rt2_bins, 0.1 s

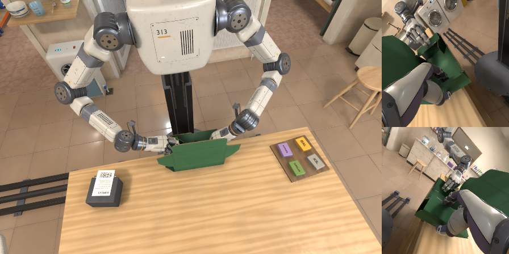R 298 -101 873, 2 39 -92, 4 92 39, 58, tips 15 10 124, 24 82 125, 6 85 125, -10 41 66, -21 40 59. L 309 137 844, 0 0 -100, 4 100 0, 22, tips 16 -30 123, 24 -68 126, 7 -68 125, -10 -41 61, -22 -40 56. Base. Camera 804 -64 1762, -56 8 -82, 19 98 -4

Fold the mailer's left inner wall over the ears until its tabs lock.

0 128 128 128 128 128 128 139 128 128 128 128 129 129 128 128 128 128 128 128 128 128 128 128 128 128 128 128 128 203 128 128 128 128 128 128 128 128 128 128 128 128 128 128 128 128 128 128
